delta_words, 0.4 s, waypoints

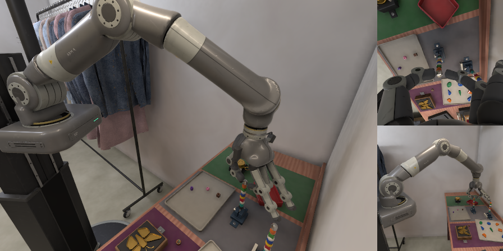R 178 398 414, 0 100 0, 51 0 -86, 19, tips 0 -22 158, 30 125 157, 0 21 160, -30 123 158. Base. Camera 1431, 0 42 91, 100 0 0

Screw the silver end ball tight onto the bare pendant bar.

R down 31 ccw 1 close 1t500499500i500500500m500500500r500503498 B500500500
